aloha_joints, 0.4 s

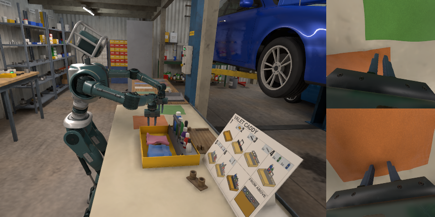R joints 78 31 -94 94 78 -81 -26, 467 -118 13, 0 0 -100, 100 0 0, 36. L joints 89 17 -106 64 -83 75 -63, 565 103 41, 0 -1 -100, 95 -33 0, 14. Torso joints 408. Base. Camera 306 -1448 588, 17 93 -31, 99 -16 4
[1.559, 0.297, -1.850, 1.121, -1.448, 1.311, -1.094, 0.12, 1.356, 0.548, -1.634, 1.640, 1.370, -1.413, -0.458, 0.33, 0.408, 0.000, 0.000, 0.000]

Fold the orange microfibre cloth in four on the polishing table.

[1.608, 0.368, -1.866, 1.365, -1.472, 1.307, -0.762, 0.33, 1.353, 0.549, -1.636, 1.639, 1.367, -1.409, -0.458, 0.33, 0.408, 0.000, 0.000, 0.000]
